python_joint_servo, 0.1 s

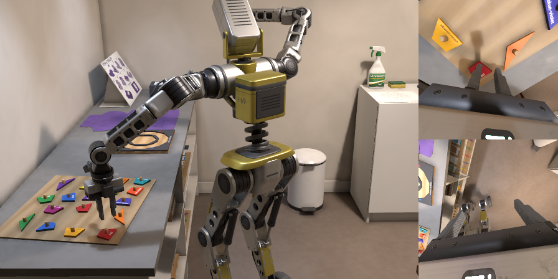R joints -30 133 49 103 -52 91 -138, 394 -249 355, 0 0 -100, 0 -100 0, 110. L joints 74 141 -119 77 -65 57 -79, -117 661 62, 1 -1 -100, -6 -100 1, 28. Torso joints 416. Base. Camera -1405 1116 794, 78 -51 -35, -56 -83 -3
right.servo_j([-0.524, 2.324, 0.853, 1.797, -0.914, 1.581, -2.412])
right.gripper.move(0.110)
left.servo_j([1.286, 2.464, -2.070, 1.347, -1.126, 0.997, -1.373])
left.gripper.move(0.028)
torso.move(0.416)
base.move(0.000, 0.000, 0.000)

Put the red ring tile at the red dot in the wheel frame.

left.servo_j([1.358, 2.450, -2.104, 1.222, -1.127, 1.022, -1.548])
